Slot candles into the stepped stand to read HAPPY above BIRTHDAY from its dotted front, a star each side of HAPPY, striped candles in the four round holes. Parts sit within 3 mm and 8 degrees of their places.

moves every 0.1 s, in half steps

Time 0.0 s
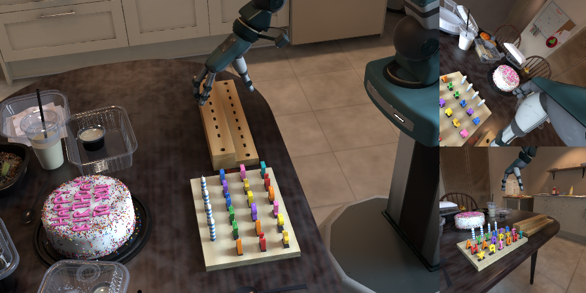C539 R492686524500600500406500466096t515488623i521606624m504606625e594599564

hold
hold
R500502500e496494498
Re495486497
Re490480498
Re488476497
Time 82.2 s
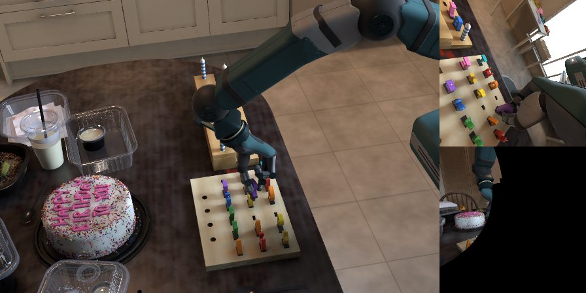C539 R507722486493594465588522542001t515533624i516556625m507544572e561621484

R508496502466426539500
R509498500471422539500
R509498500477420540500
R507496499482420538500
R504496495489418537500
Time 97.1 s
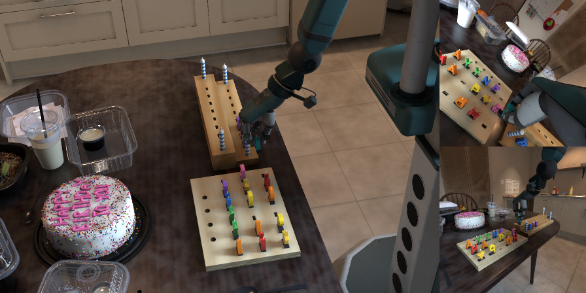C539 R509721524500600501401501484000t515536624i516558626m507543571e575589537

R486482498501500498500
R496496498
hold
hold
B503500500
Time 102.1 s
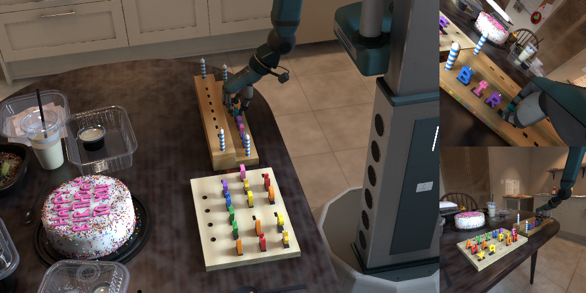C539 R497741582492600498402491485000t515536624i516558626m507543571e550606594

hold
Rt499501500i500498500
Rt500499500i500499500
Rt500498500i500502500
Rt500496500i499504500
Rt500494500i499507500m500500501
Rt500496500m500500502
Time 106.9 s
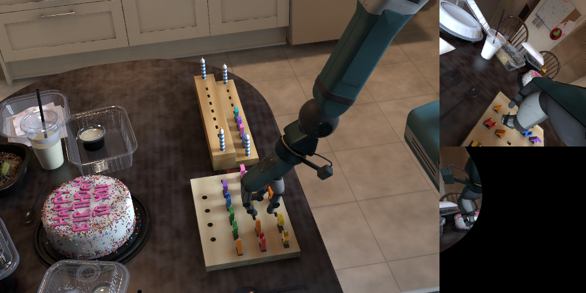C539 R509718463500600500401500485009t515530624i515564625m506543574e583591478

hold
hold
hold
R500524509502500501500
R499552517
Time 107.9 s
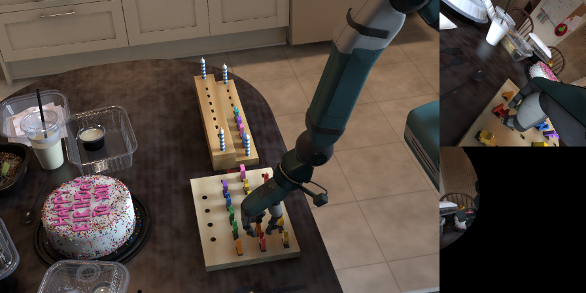C539 R508739468500600503401500484009t515530624i515564625m506543574e569606478

R502516501
R502504501
hold
hold
hold
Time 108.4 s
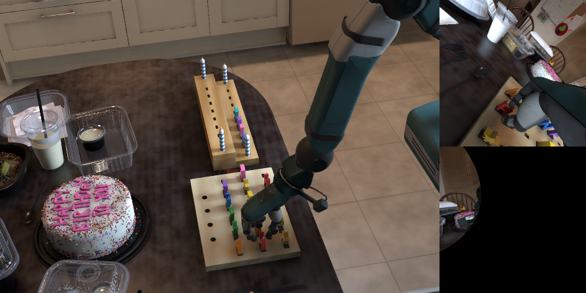C539 R508743468500600503401500484009t515530624i515564625m506543574e567608478

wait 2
R501500498t500505500i500496500
R503500499
R503500499t500505500
Rt500505500i500496500
Rt500505500i500496500
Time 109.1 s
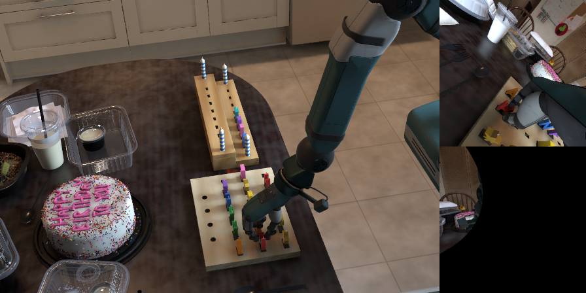C539 R509743468500600503401500484001t515535624i516560625m506543574e567608478

R500496500i500496500
R500486500t500502499i500499499
R500472500i500499499m500500499
R500454500m500500498
R503436499
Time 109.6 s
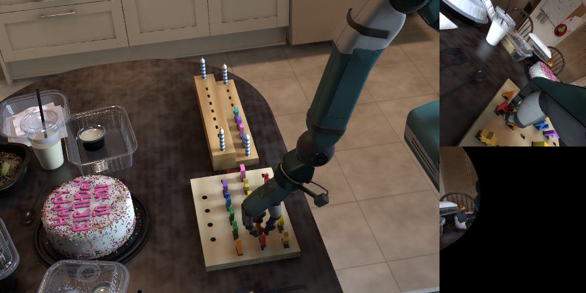C539 R509739467500600503401500484000t515536624i516559625m506544574e570604478

R513422501
R523418502501500498500
R531432504500500496500
R532454502
R522478501
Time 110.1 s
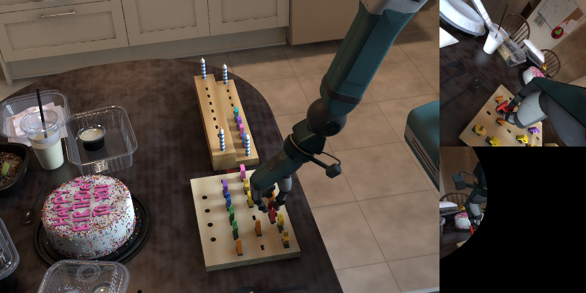C539 R514720468501600503401501484000t515536624i516559625m506544572e584590480

R508492502
hold
hold
hold
hold
B502500500
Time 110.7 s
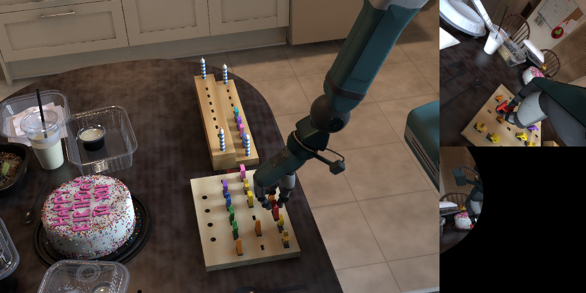C539 R515719468501600503401502484000t515536624i516559625m506544572e585589480

B507500500
B515500500
B525500500
B533500500
B541500499
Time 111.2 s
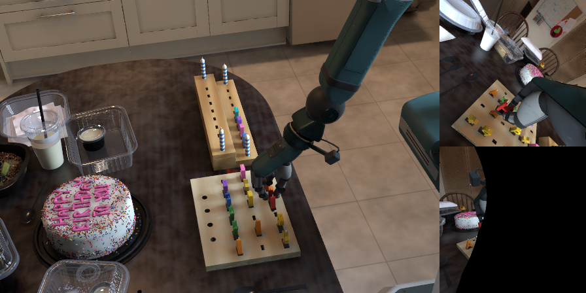C539 R514719476501600503401502485000t515536624i516559625m506544572e583589489

B548500499
R500500500 B555500500
B560500500
B564500499
B568500499
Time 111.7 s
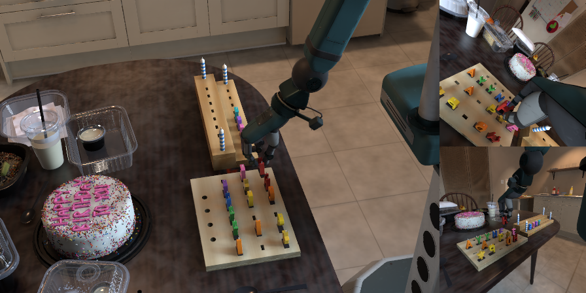C539 R509719506501600503401502485000t515536624i516559625m506544572e579589518

B572500500
B574500500
B575500499
B574500499
B573500499
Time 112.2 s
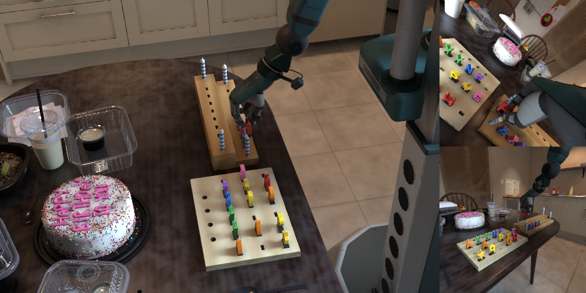C539 R504719540501600503401502485000t515536624i516559625m506544572e573589555

B570500499
B567500499
B563500500
B558500500
B552500500
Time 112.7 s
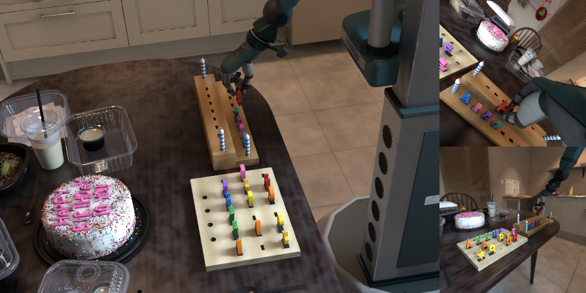C539 R498719578501600503401502485000t515536624i516559625m506544572e568589589

B545500500
B537500500
B529500500
B520500499
B512500499
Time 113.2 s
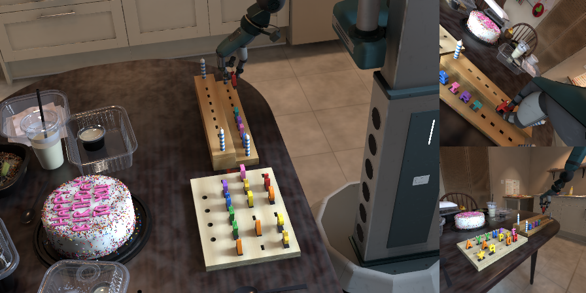C539 R496719595501600503401502485000t515536624i516559625m506544572e565589607

hold
hold
hold
hold
hold
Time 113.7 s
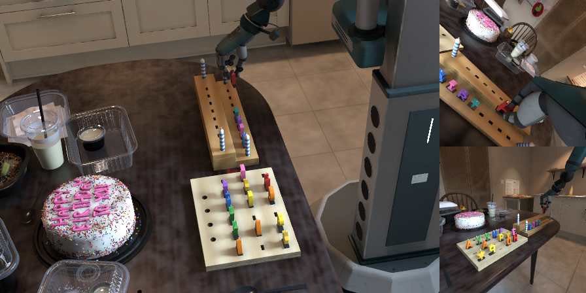C539 R496719597501600503401502485000t515536624i516559625m506544572e565589608

R501528487497500505500
R501556474494500508500
R502574477495500506500
R501570487497500505500
R502548496
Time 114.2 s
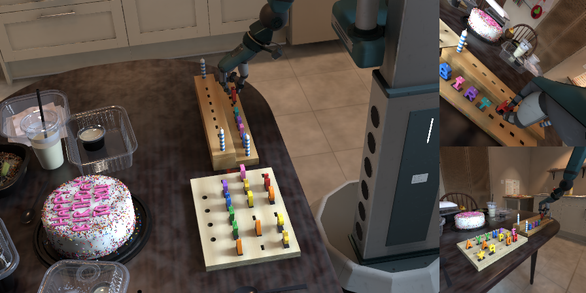C539 R496732593497600500401497485000t515536624i516559625m506544572e556598605

R501522498
hold
hold
hold
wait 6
R501506503
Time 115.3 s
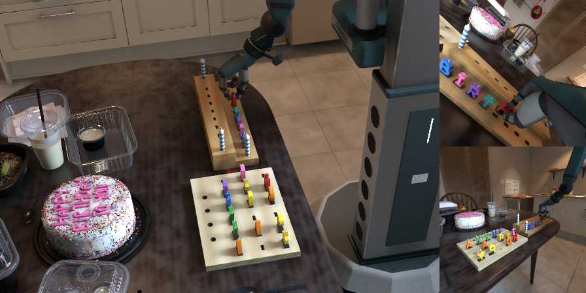C539 R496735593496600500401496485000t515536624i516559625m506544572e554600605

R503510504
R501514503
R502514501
R500518500
R500522500
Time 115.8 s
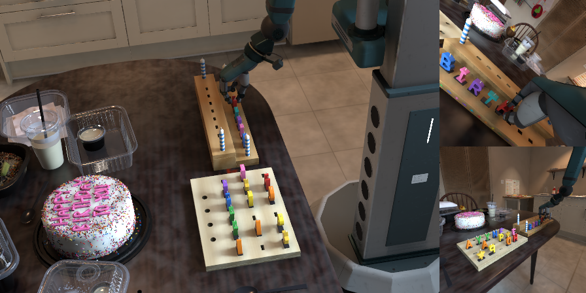C539 R496739593496600500401496485000t515536624i516559625m506544572e551603605

R500520500
R502514501
hold
hold
R500500500
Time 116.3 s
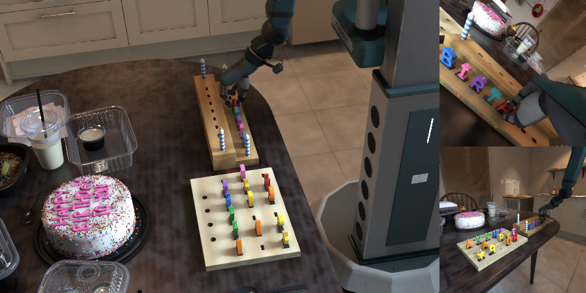C539 R496742593496600500401496485000t515536624i516559625m506544572e550605604

hold
Rt501501500m500500499
Rt500501500i500499500
Rt500499500i500501500m500500501
Rt500497500i500504500m500500501
Rt500496500i500505500
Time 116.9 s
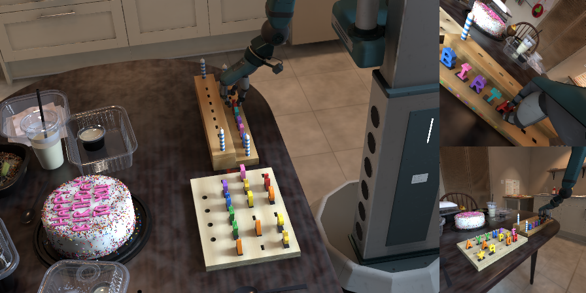C539 R496742593496600500401496485001t515535624i516560625m506544573e550605604

Rt500496500
Rt500496500i499502500
Rm500500501
R500496500
R500472500
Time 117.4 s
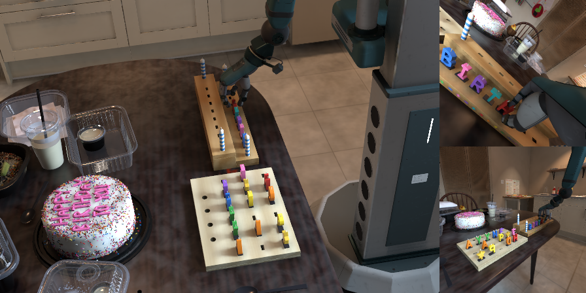C539 R496741593496600500401496485008t515530624i515563625m506544574e550605604

R499448502497504496500
R498438508488520488500
R497444516477540478500
R497464525470558470500
R498486528468568465500
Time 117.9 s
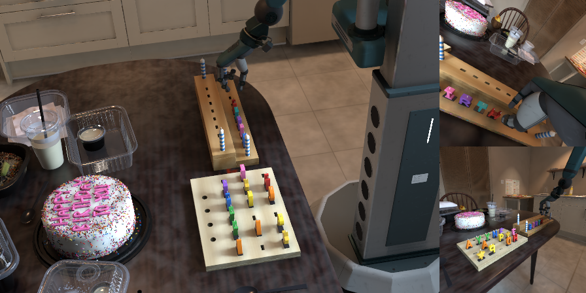C539 R496729595508599485401510510008t515530624i515564625m506544574e558595608

R500496529469574463500
R501498531470576464500
R503498532475578464500
R503500530479580464500
R502498528483582466500
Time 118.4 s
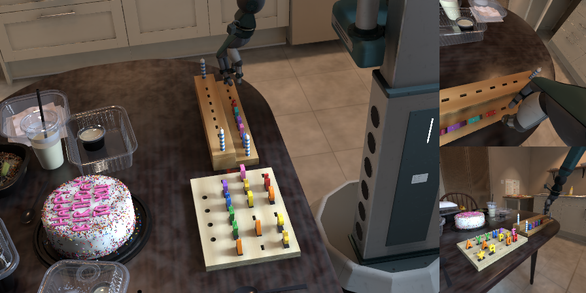C539 R497728601516586452437547562008t515530624i515564625m506544574e557596612

R504498529487582465500
R505496527492582465500
R505496527497582463500
R504496524502582463500
R505496522506582463500
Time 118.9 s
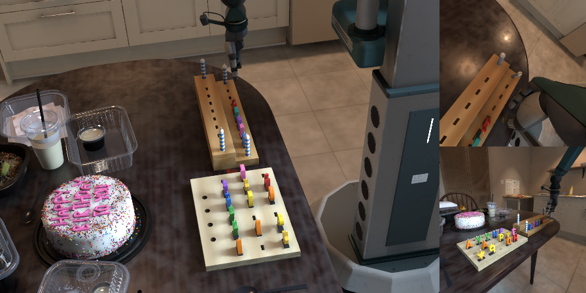C539 R497727607500580440511560580008t515530624i515564625m506544574e554599615

R507496519511582463500
R505494518517580464500
R503494517522578462500
R501494516527576462500
R501496516533574462500
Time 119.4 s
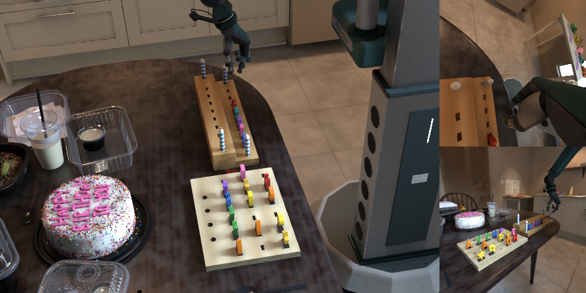C539 R498726613490589456573537558008t515530624i515564625m506544574e548607615

R501496516538570462500
R500496513536560466500
R498498510530544474500
R500500504518524486500
R502500501507508494500
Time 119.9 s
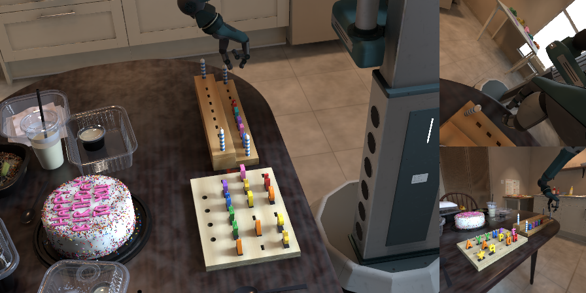C539 R498725618502599487599501516008t515530624i515564625m506544574e541619615

hold
R500500500500500500500
hold
B496500500
B488500500
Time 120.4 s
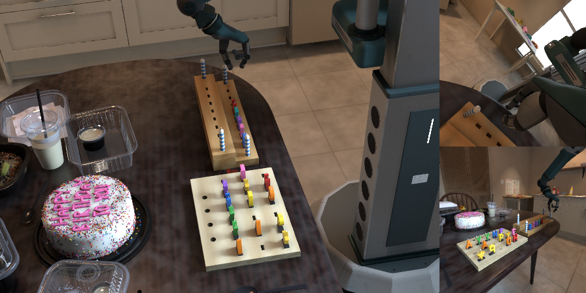C539 R498725617502599487599500515008t515530624i515564625m506544574e541619615

B478500500
B469500500
B461500500
B453500500
B447500501
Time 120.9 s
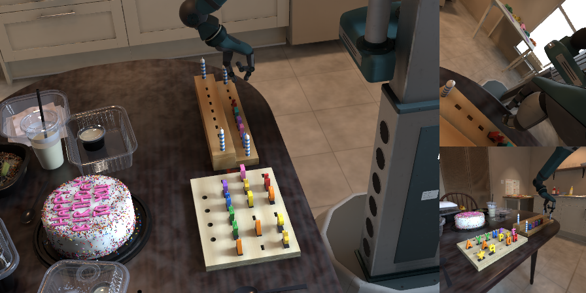C539 R501725598502599487599500515008t515530624i515564625m506544574e543619598

B440500501
B435500501
B431500500
B429500500
B427500500
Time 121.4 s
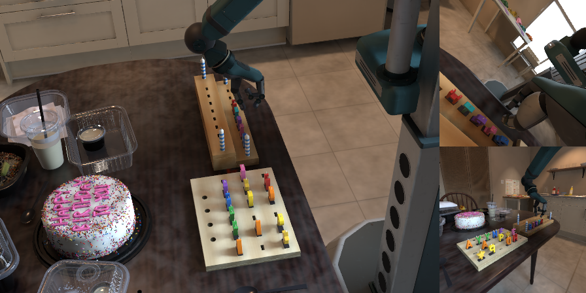C539 R506725563502599488599500515008t515530624i515564625m506544574e548619565

B426500500
B428500500
B430500500
B432500501
B436500501
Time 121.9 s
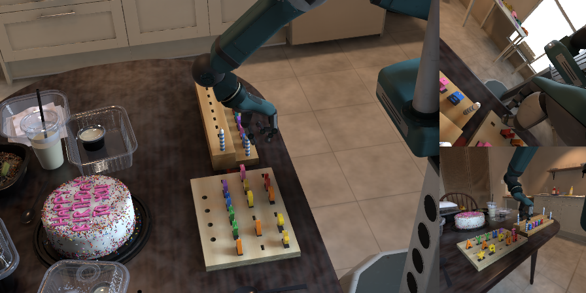C539 R512725527502599488599500515008t515530624i515564625m506544574e554619528

B442500501
B448500500
B456500500
B463500500
B472500500
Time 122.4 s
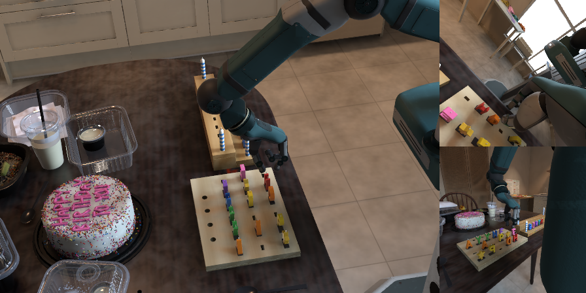C539 R516725503502599488599500516008t515530624i515564625m506544574e558619502

B480500500
B490500500
hold
hold
hold
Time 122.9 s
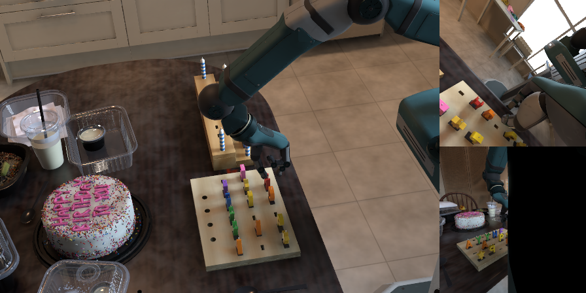C539 R516725500502599488599500515008t515530624i515564625m506544574e558619497

hold
R500502500
R502518501
R502536501
R503556499
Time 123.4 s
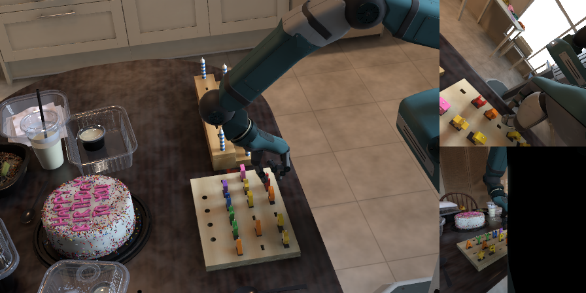C539 R516729500502599488599500515008t515530624i515564625m506544574e557622497

R502568501
R502564501
R500550500
R501528498
R500512500
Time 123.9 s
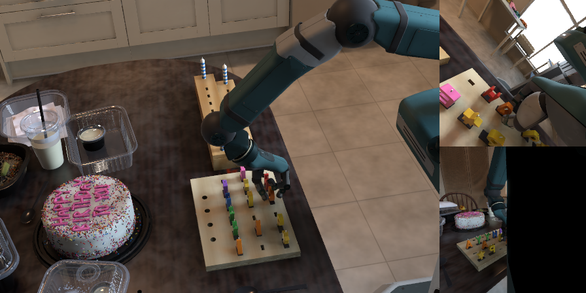C539 R516743499502599488599500516008t515530624i515564625m506544574e554631497

R500504500
hold
hold
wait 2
R503500499t500505500i500496500
R504500497
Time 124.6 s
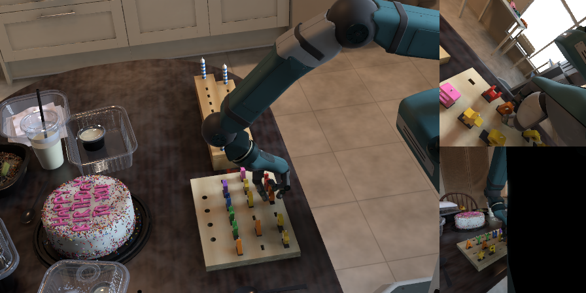C539 R517743499502599488599500516007t515531624i515563625m506544574e554631497

Rt500505500
Rt500504500i500496500
Rt500504500i500496500
R500496500t500504500i501496500
R500482500t500502499i500498499
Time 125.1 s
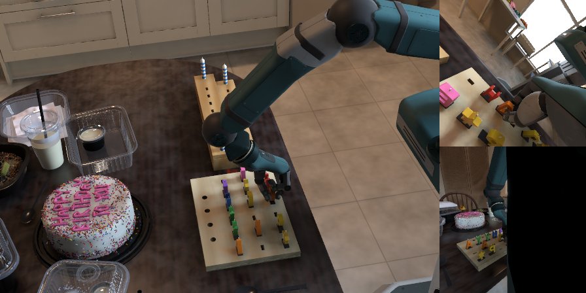C539 R517743499502599488599500516000t515536625i516558626m506544574e554631497

R500464500m500500499
R500436500m500500498
R503418499497496501500
R500420500486482511500
R499440502473464520500
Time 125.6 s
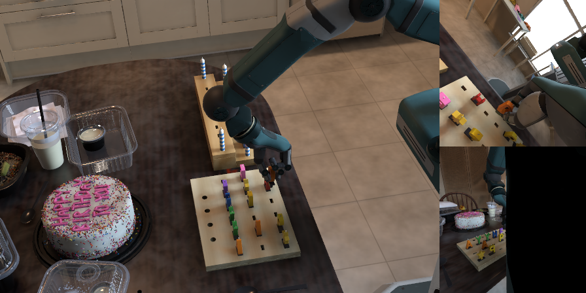C539 R516726499498598481597507524000t515536624i516558625m506544572e559618497

R498466504464446530500
R496486503462434535500
R495496502464426538500
R496498500469422538500
R494498499475420539500
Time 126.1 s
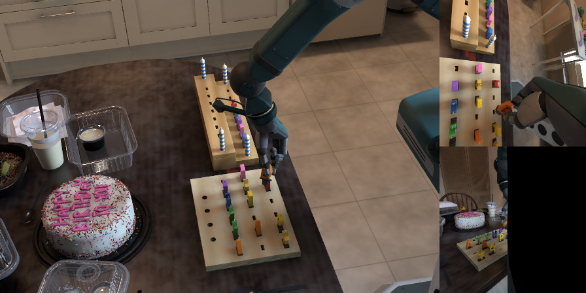C539 R515722498492585448558547567000t515536624i516558625m506544572e569603500

R492496498482420538500
R491496496487418538500
R491496496494416537500
R491496496498416537500
R491494496505416536500
